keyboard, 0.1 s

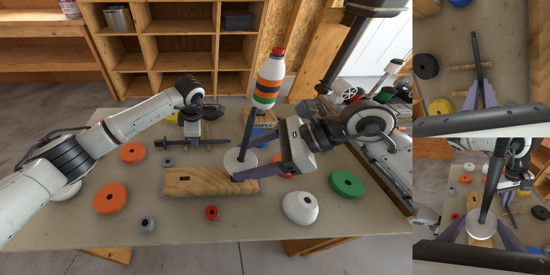R 94 362 257, -70 69 16, 23 0 97, 88. L -45 464 421, -1 98 22, 4 22 -97, 15. Base. Head 0 46. Camera 489, 0 72 69, 100 0 0

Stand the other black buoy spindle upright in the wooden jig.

R> f2 z22 L> x14
